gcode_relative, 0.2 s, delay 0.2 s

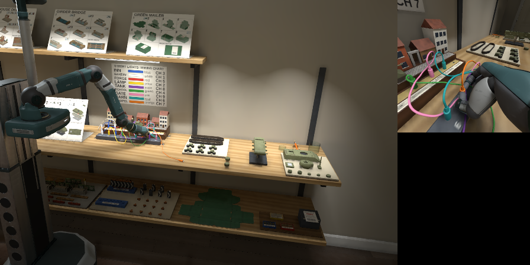R 449 545 43, -12 60 -79, 98 22 2, 0, tips 17 35 107, 18 57 109, 6 43 65. Base. Camera 1104 -1371 822, -13 93 -35, 99 15 4

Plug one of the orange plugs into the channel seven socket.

G91 G1 X0.0 Y0.2 Z5.1 A0.0 B0.0 C0.0 S0.0
M100 (middle) 0.0 1.0 -0.5
